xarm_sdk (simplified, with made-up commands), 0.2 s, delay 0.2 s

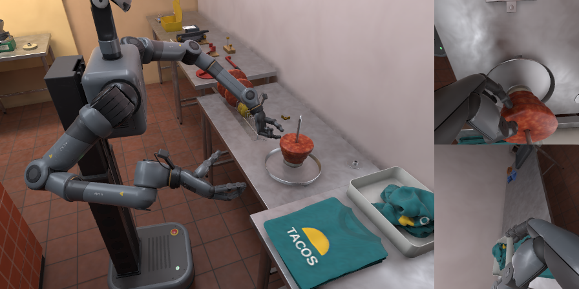R 360 -426 1200, 92 39 8, 38 -82 -42, 96, tips 17 -13 122, 29 106 123, 6 107 125, -18 107 121. L 692 24 963, 66 -73 -18, 26 0 97, 13, tips 17 -25 123, 25 -65 124, 6 -45 64, -14 -43 57. Base. Camera 225 -1040 1775, 13 78 -61, 98 -18 -2
right.set_servo_cartesian([359.5, -425.8, 1199.7, -78.7, -64.9, -77.5])
right.set_gripper_position(850)
right.move_thumb(16.8, -12.7, 121.9)
right.move_index(29.1, 106.0, 123.5)
right.move_middle(5.6, 107.0, 124.6)
right.move_ring(-18.0, 106.8, 121.1)
left.set_servo_cartesian([692.0, 23.9, 962.7, 100.4, 10.8, 44.4])
left.set_gripper_position(116)
left.move_thumb(17.3, -25.3, 123.3)
left.move_index(25.2, -65.2, 123.5)
left.move_middle(5.6, -44.6, 63.7)
left.move_ring(-13.6, -42.9, 56.7)
base.move(0.0, 0.0, 0.0)

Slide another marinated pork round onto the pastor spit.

right.set_servo_cartesian([359.6, -425.5, 1199.8, -78.7, -64.9, -77.4])
left.set_servo_cartesian([671.9, 46.3, 976.0, 102.3, 11.0, 44.4])
left.set_gripper_position(123)
left.move_thumb(17.4, -25.1, 123.3)
left.move_index(25.2, -68.0, 124.6)
left.move_middle(5.6, -43.2, 72.0)
left.move_ring(-13.5, -41.7, 63.0)
